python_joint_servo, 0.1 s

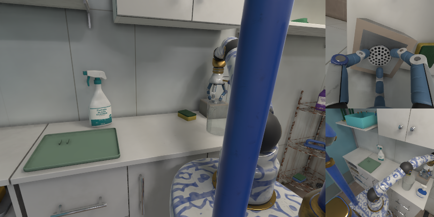R joints 27 53 2 46 -1 82 -100, 614 -268 102, 0 0 -100, 26 97 0, 50, tips 0 -33 147, 29 17 147, -29 16 147. Torso joints 448. Base. Camera -247 339 368, 90 -30 -32, -31 -95 3
arm.servo_j([0.464, 0.917, 0.034, 0.799, -0.024, 1.423, -1.749])
arm.gripper.move(0.050)
arm.move_thumb(0.000, -0.033, 0.147)
arm.move_index(0.029, 0.017, 0.147)
arm.move_middle(-0.029, 0.016, 0.147)
torso.move(0.448)
base.move(0.000, 0.000, 0.000)

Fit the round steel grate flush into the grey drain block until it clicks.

arm.servo_j([0.464, 0.918, 0.034, 0.801, -0.024, 1.420, -1.748])
arm.gripper.move(0.041)
arm.move_thumb(0.000, -0.028, 0.147)
arm.move_index(0.025, 0.014, 0.147)
arm.move_middle(-0.025, 0.014, 0.147)
